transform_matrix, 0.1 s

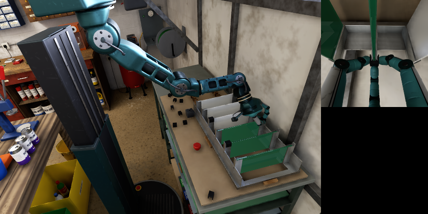R 698 62 136, 62 13 -78, 19 93 30, 16, tips 0 -18 151, 15 9 151, -11 6 149. Base. Camera 307 -666 766, -10 82 -57, 99 3 -14
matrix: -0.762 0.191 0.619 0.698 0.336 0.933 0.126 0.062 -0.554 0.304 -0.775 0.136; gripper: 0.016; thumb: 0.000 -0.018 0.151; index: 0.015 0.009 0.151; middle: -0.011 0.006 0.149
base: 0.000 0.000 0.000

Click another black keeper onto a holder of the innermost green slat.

matrix: -0.771 0.195 0.607 0.699 0.335 0.934 0.125 0.063 -0.542 0.300 -0.785 0.139; gripper: 0.014; thumb: 0.000 -0.018 0.150; index: 0.015 0.009 0.150; middle: -0.012 0.006 0.149
